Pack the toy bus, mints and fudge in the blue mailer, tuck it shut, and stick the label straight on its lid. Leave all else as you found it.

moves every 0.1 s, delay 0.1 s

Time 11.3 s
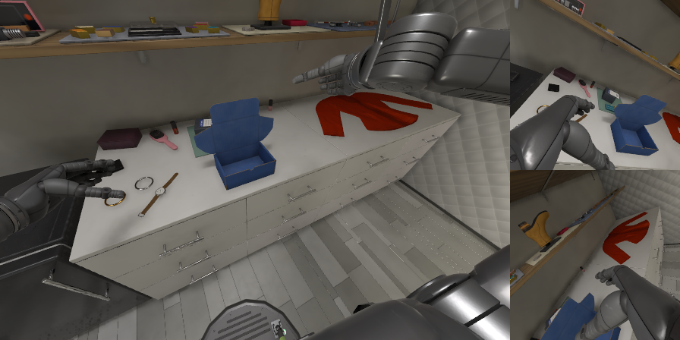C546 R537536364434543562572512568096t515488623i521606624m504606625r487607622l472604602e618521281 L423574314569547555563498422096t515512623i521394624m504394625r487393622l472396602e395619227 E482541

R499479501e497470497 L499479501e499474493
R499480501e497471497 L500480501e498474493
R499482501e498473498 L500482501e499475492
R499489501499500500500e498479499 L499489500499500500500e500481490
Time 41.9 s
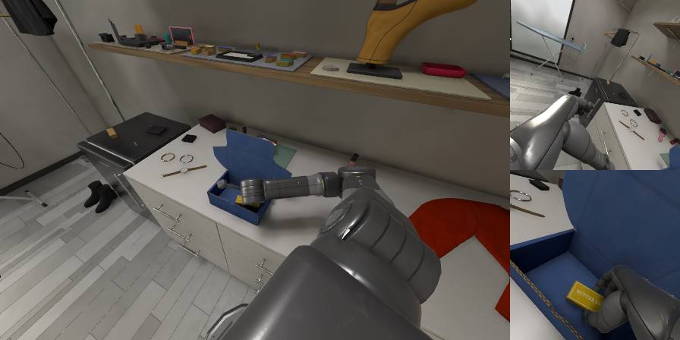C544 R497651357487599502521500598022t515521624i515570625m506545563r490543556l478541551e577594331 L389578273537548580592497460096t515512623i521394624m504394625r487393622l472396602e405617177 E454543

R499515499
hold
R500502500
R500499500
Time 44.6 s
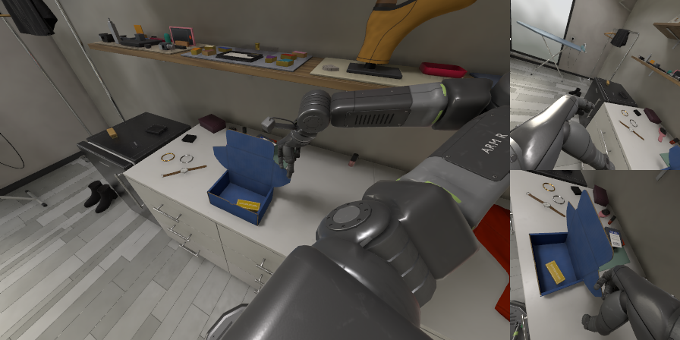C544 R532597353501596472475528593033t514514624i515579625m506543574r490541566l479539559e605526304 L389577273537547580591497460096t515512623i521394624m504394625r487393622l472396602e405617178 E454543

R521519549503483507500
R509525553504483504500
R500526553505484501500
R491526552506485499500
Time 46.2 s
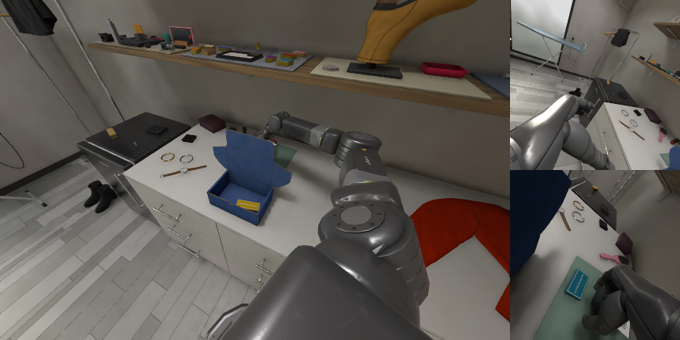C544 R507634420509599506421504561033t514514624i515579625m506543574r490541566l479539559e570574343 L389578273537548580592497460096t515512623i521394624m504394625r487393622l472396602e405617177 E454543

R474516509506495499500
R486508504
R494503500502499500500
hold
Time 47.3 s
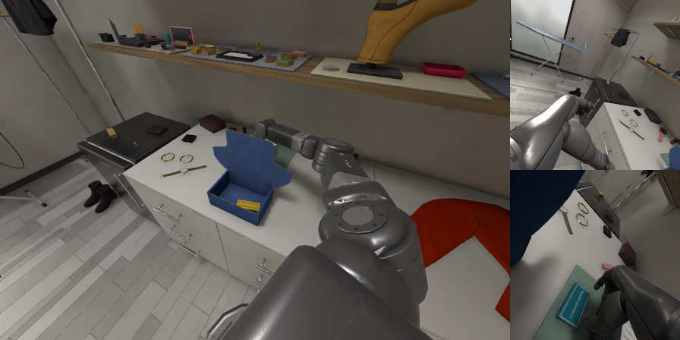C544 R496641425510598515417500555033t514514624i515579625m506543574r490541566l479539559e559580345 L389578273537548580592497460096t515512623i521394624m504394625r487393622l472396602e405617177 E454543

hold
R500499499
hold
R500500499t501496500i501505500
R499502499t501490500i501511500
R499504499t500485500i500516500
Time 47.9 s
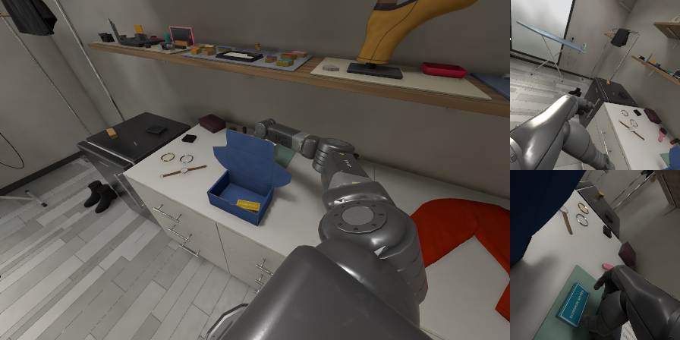C544 R496641424510598515417500555034t515513624i515580625m506543574r490541566l479539559e560580345 L389578273537548580592497460096t515512623i521394624m504394625r487393622l472396602e405617177 E454543

R499506498t500482500i500517500
R500508498t500486500
R500510498i500506499
R500510498
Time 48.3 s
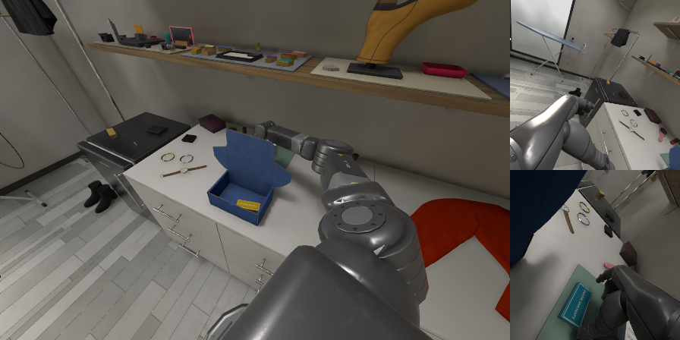C544 R496644424510598515417500555064t515494625i515600625m506543574r490541566l479539559e559581345 L389578273537548580592497460096t515512623i521394624m504394625r487393622l472396602e405617177 E454543

R499510498
R499508499i500501500
R500507499
R500506499
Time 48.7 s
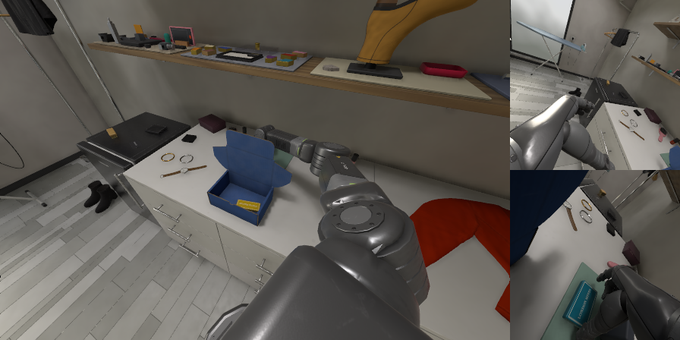C544 R496648424510598514417500555067t515491624i515602625m506543574r490541566l479539559e558583345 L389578273537548580592497460096t515512623i521394624m504394625r487393622l472396602e405617177 E454543

R500506499
R500505499
R500505499
R500504499
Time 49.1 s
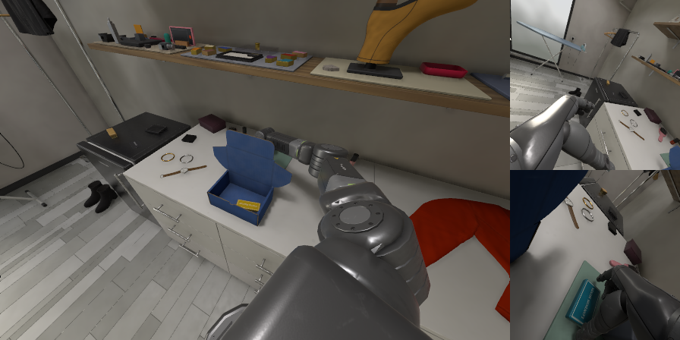C544 R496651424510598514417500555067t515491624i515602625m506543574r490541566l479539559e557585345 L389578273537548580592497460096t515512623i521394624m504394625r487393622l472396602e405617177 E454543

R500504499
R500503499
R499503499
R500502500
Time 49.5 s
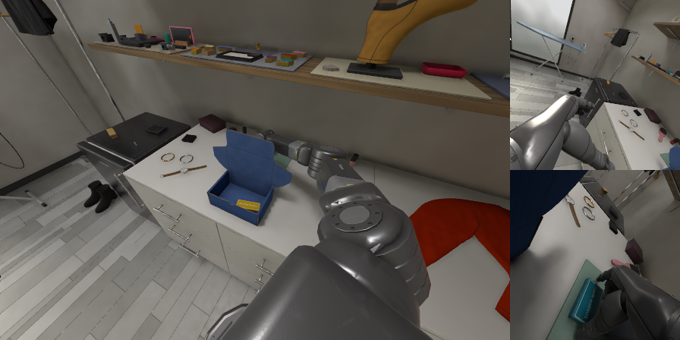C544 R496653424510598514417500555067t515491624i515602625m506543574r490541566l479539559e556585344 L389578273537548580592497460096t515512623i521394624m504394625r487393622l472396602e405617177 E454543

R500501499
hold
hold
hold
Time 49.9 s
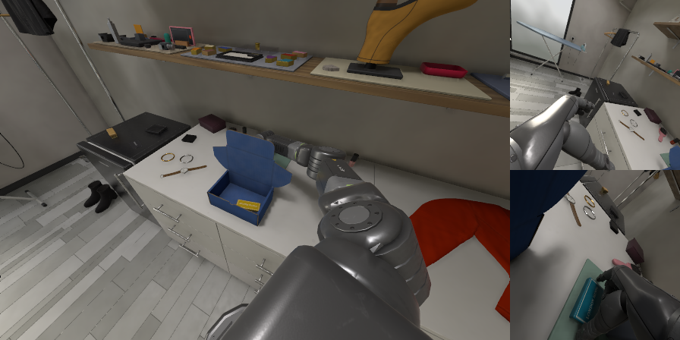C544 R496654424510598515417500555067t515491624i515602625m506543574r490541566l479539559e556586344 L389578273537548580592497460096t515512623i521394624m504394625r487393622l472396602e405617177 E454543

R500500500t500506500i500495500
R500501500
Ri500495500
Rt500505500i500495500
Rt500506500i500494500
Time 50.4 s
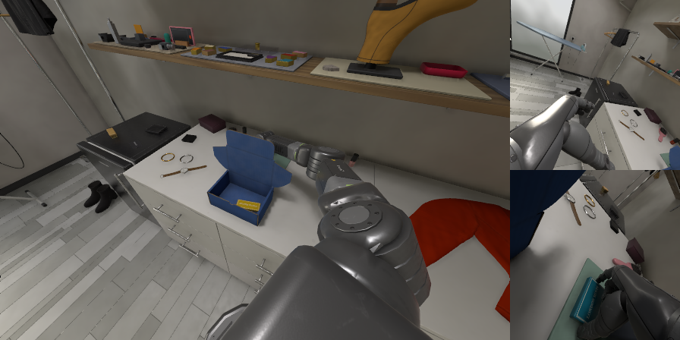C544 R496655424510598514417500555056t515498624i515595625m506543574r490541566l479539559e556586344 L389578273537548580592497460096t515512623i521394624m504394625r487393622l472396602e405617177 E454543

Rt500506500i500494500
Ri500496501
Rt500509501i500491501m500500498r500500498l500501498
Rt500514501i501486501m500500497r500500497l501500497
Rm500500497l501501497
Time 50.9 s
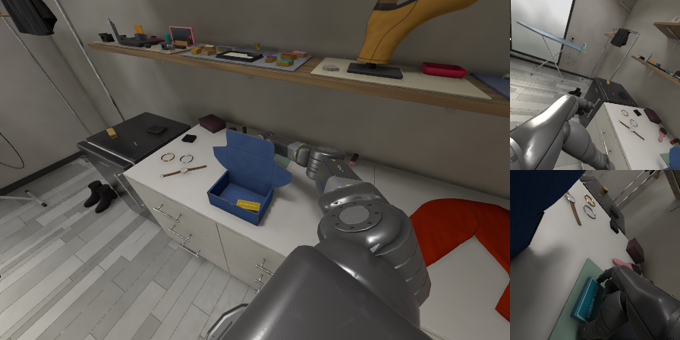C544 R496655424510598515417500555054t515500624i515593625m506544573r490541565l479539558e556586344 L389578273537548580592497460096t515512623i521394624m504394625r487393622l472396602e405617177 E454543

Rt500516501i501485501m500500497r500500497l501501497
R500497499m500500497r500500497
R500491499m500500497l500500498
R500484499m500500497r500500497l500500498
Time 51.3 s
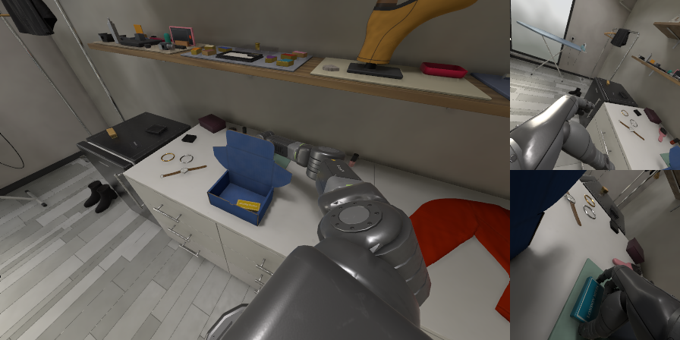C544 R496654424510598514417500555053t515500624i515593625m506544569r490541561l479540555e556586344 L389578273537548580592497460096t515512623i521394624m504394625r487393622l472396602e405617177 E454543

R501475498
R502468498m500500497r500500497l500501498
R504457497499500500500
R506449496m500500497r500501498l500501498
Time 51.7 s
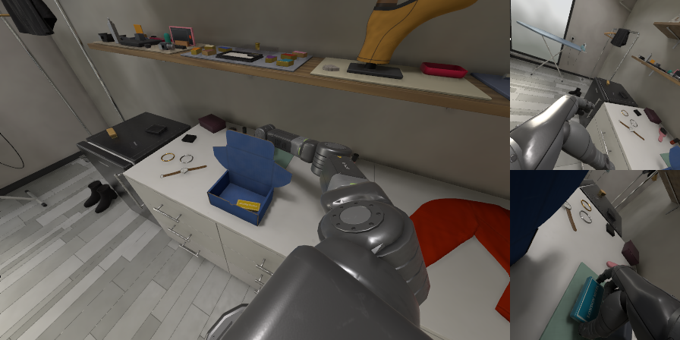C544 R497643423510598514417500555053t515500624i515593625m506544566r490540558l479541552e560581345 L389578273537548580592497460096t515512623i521394624m504394625r487393622l472396602e405617177 E454543

R508443495e519475501
R510442492499500500500e520474500
R511442490t501515501m500501499r499501499l500501499
R512442487498500500500
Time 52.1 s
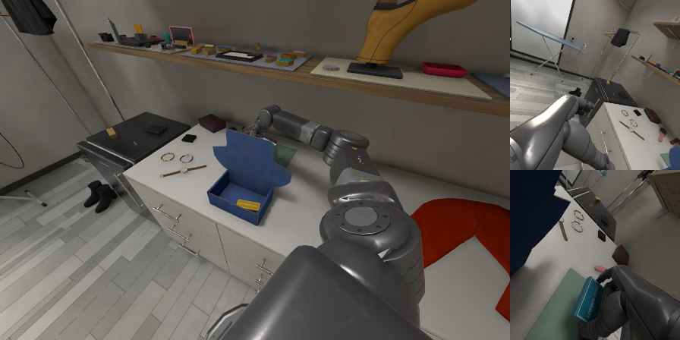C544 R500623421510599513417501555053t515500624i515593625m506544564r491541557l479541551e566574345 L389577273537548580592497460096t515512623i521394624m504394625r487393622l472396602e405617177 E454543

R511442485
R510443482m500501499r500501499
R507445477499501500500
R503447472
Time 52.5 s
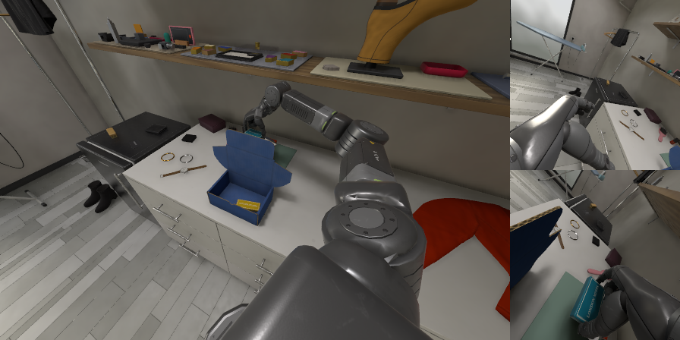C544 R504599414510599512417501556054t515500625i515593625m506545563r490542556l478542551e574564343 L389577273537548580592497460096t515512623i521394624m504394625r487393622l472396602e405617177 E454543

R497452466
R492456461500500499500
R488462456
R485468453500500500500
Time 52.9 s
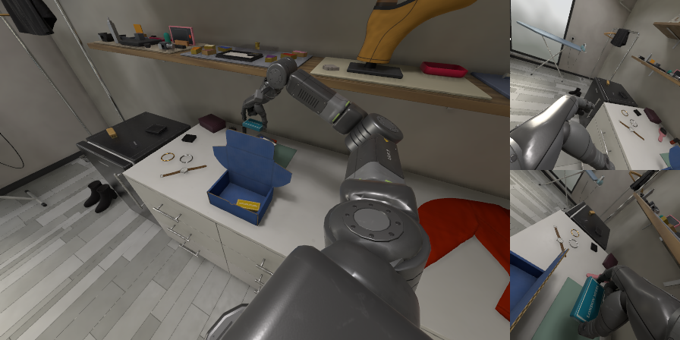C544 R502582400510599512417502556054t515501625i515593625m506545562r490543556l478542550e578560341 L389577273537548580592497460096t515512623i521394624m504394625r487393622l472396602e405617177 E454543

R484475449500499502500
R485482446500497502500
R488492444499495503500
R490504444499494503500
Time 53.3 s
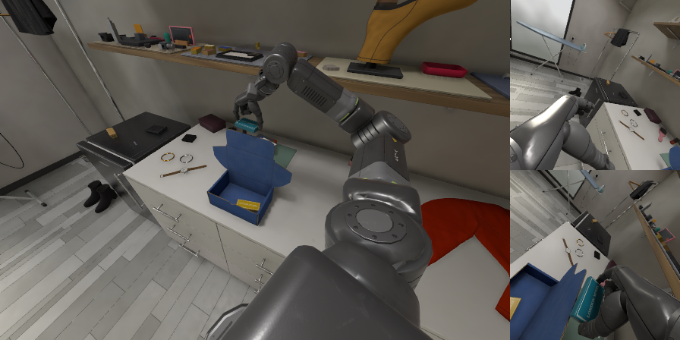C544 R497574380507599513415499553054t515501625i515593625m506545562r490543556l478542550e581558339 L389577273537548580592497460096t515512623i521394624m504394625r487393622l472396602e405617177 E454543

R494521450499494503500
R497535458499494502500
R499547469499496501500
R500552477500497500500
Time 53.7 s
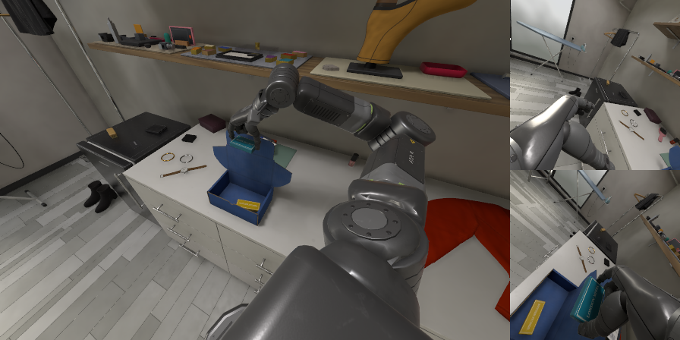C544 R495584364504599513412497548054t515501625i515593625m506545562r490543556l478542550e588557335 L389577273537548580592497460096t515512623i521394624m504394625r487393622l472396602e405617178 E454543

R500556483500498499500
R500557487501499498500
R501557490501500498500
R501557492501500498500
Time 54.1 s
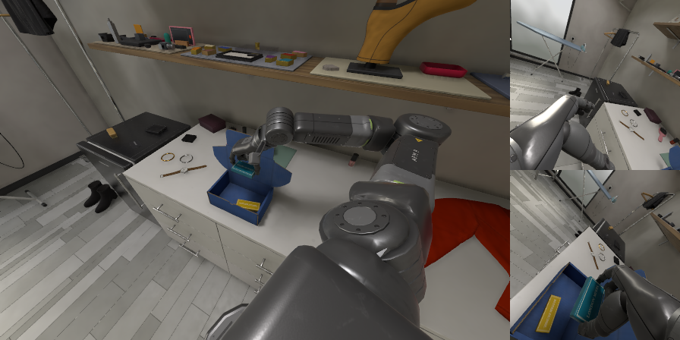C544 R495609357506599514411499546054t515501625i515593625m506545562r490543556l478542550e592556331 L389577273537548580592497460096t515512623i521394624m504394625r487393622l472396602e405617178 E454543

R501554494501500498500
R500550495
R500539497501500499500
R500528499
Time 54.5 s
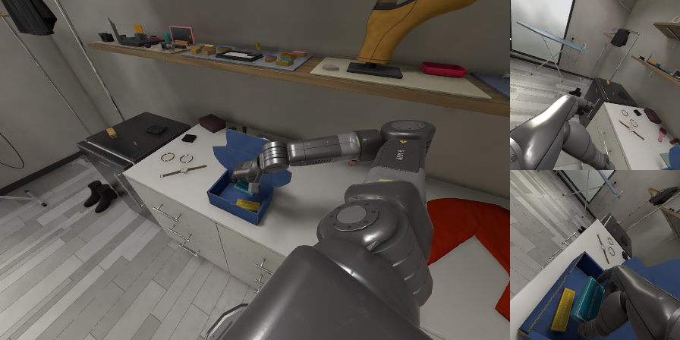C544 R496627356507599515411500546054t515501625i515593625m506545562r490543556l478542550e590559333 L389577273537548580592497460096t515512623i521394624m504394625r487393622l472396602e405617177 E454543

R500515499
hold
hold
hold
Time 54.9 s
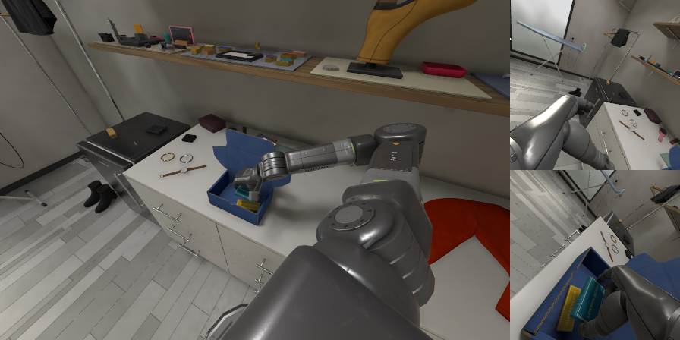C544 R496633355508599515411500546054t515501625i515593625m506545562r490543556l478542550e589562334 L389577273537548580592497460096t515512623i521394624m504394625r487393622l472396602e405617177 E454543

hold
hold
R499499501
hold
hold
R499499500
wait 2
R499508499
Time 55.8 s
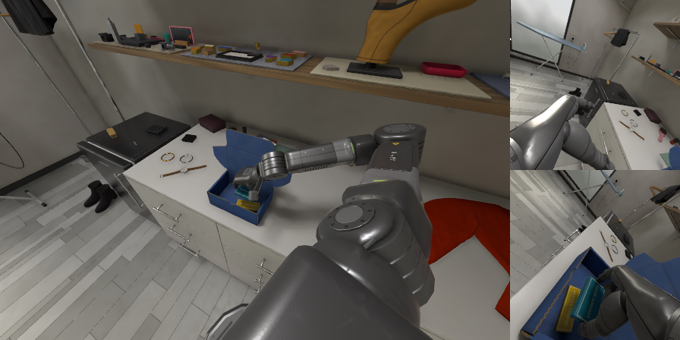C544 R496633356508599515411500546054t515501625i515593625m506545562r490543556l478542550e589562334 L389577273537548580592497460096t515512623i521394624m504394625r487393622l472396602e405617177 E454543

R499519499
R499530499t502515500
R499533500e492511505
R500531500
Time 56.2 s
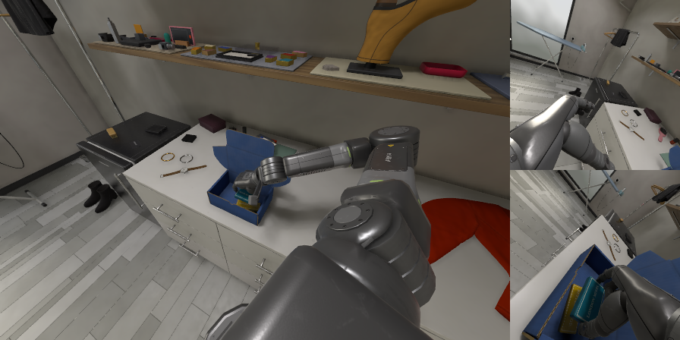C544 R496641356508599515411500546054t516501625i515593625m506545562r490543556l478542550e587566335 L389577273537548580592497460096t515512623i521394624m504394625r487393622l472396602e405617178 E454543

R500523500
R500517499
R500512499
R499507499
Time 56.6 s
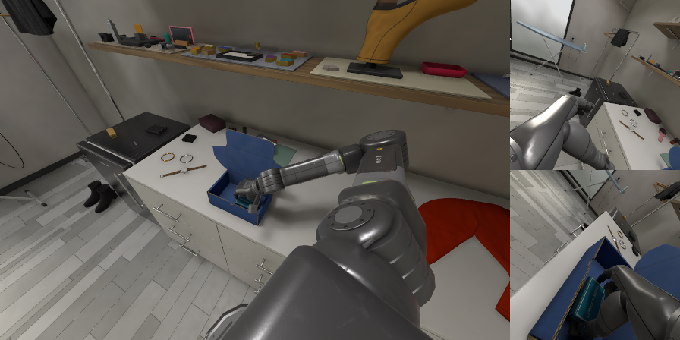C544 R496649356508599515411500546054t517501624i515593625m506545562r490543556l478542550e585568336 L389577273537548580592497460096t515512623i521394624m504394625r487393622l472396602e405617177 E454543

Rt499515501i500484501
hold
R500499500
hold
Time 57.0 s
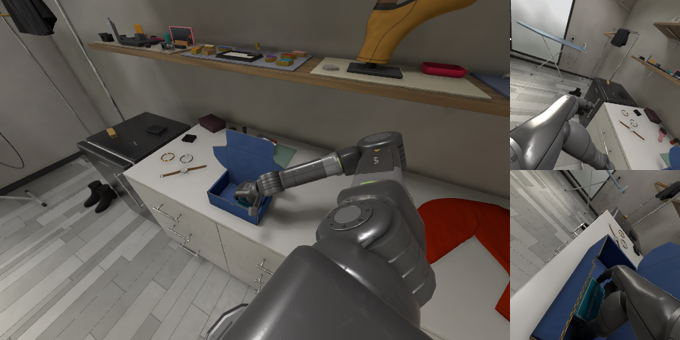C544 R496651356508599515411500546054t516500624i515593625m506545562r490543556l478542550e585569336 L389577273537548580592497460096t515512623i521394624m504394625r487393622l472396602e405617177 E454543

hold
R500500500t500511501i501489501
R500501500t500504500i500496500
Rt500499500i500501500
R499499500t500499500i500501500
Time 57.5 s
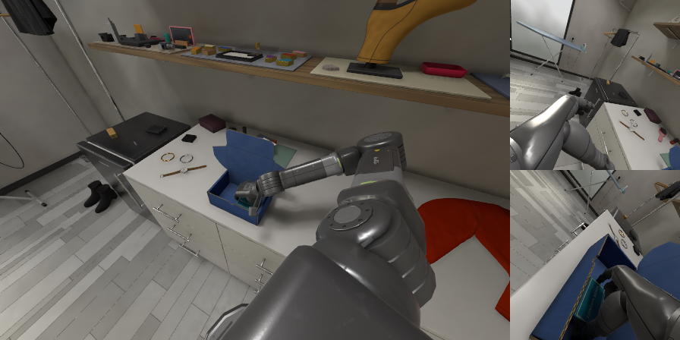C544 R496652356508598515411500546055t516500625i515593625m506545562r490543556l478542550e585569336 L389577273537548580592497460096t515512623i521394624m504394625r487393622l472396602e405617177 E454543

R499491500t500498500i500502500
R498481500500502501500t500498500i500502500
R497469500499504503500t500495500i500505500m500499502r500499501l500499501
R496461499498506505500t500496500m500499505r500497503l501497503
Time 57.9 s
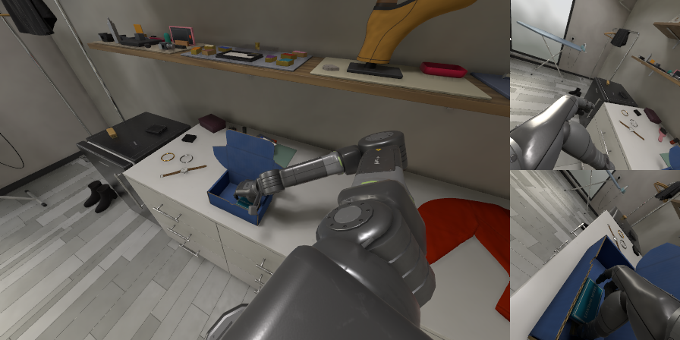C544 R495648356507599515412499547059t516497624i515597625m506545562r490543556l478542550e586567335 L389577273537548580592497460096t515512623i521394624m504394625r487393622l472396602e405617177 E454543

R494452500498508506500m500499506r500498506l500499504
R491447500497510508500m500500506l501498504
R490443501496512510500m500500506r500500503l500499505
R490443502496514512500m500500505r500500502
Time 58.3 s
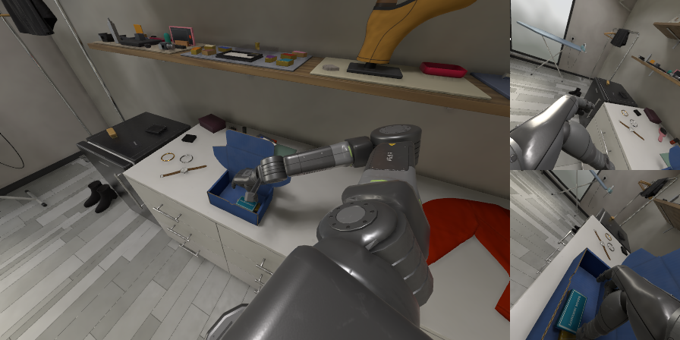C544 R493632356501599512417494555064t515493624i515600625m506544568r490540561l478540554e588562334 L389577273537548580592497460096t515512623i521394624m504394625r487393622l472396602e405617177 E454543

R493444503496515512500m500499504r500500502l500500504
R495445503496516512500r500500502l501500502
R501446505496516512500r500500502
R506446507497516512500r500500502
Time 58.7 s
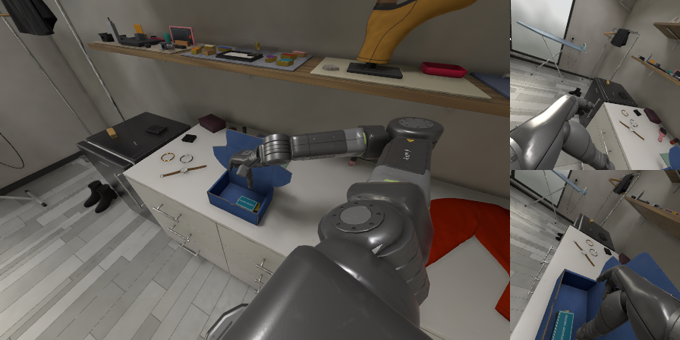C544 R490607357485599508434484573064t516493624i515600625m506543574r490540564l479539559e593555331 L389577273537548580592497460096t515512623i521394624m504394625r487393622l472396602e405617177 E454543

R514448510497516511500r500500502
R519451513498517510500
R526454518498518510500e520487477
R530458522498517509500
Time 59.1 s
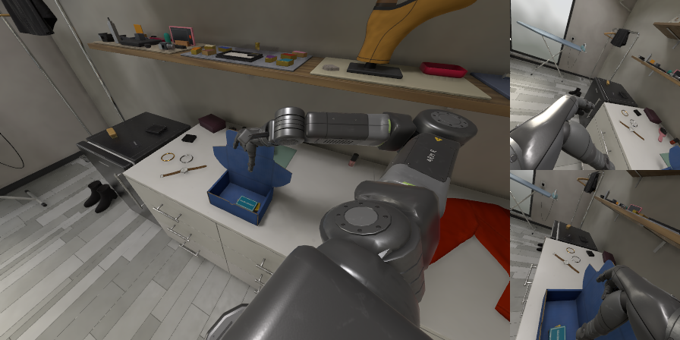C544 R495587361472596510455478587064t516493624i515600625m506543574r490540566l479539559e599549323 L389577273537548580592497460096t515512623i521394624m504394625r487393622l472396602e405617178 E454543

R534464528498517510500
R535472532498517510500
R536480536498518510500
R538486540498518510500
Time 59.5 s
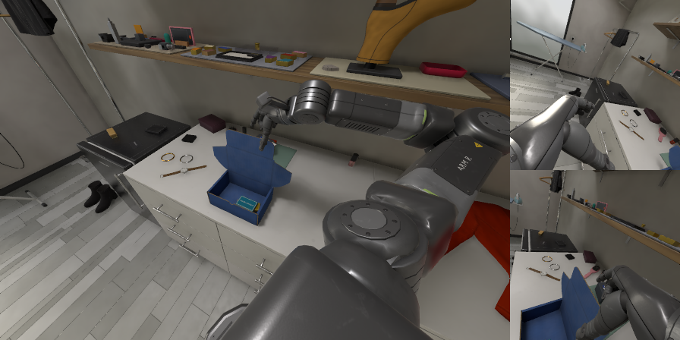C544 R508574372462591515479476595064t516493624i515600625m506543574r490540566l479539559e606545313 L389577273537548580592497460096t515512623i521394624m504394625r487393622l472396602e405617178 E454543

R538494541498517510500
R539500542498517510500
R539507541498518509500
R539512539498518508500e502502496
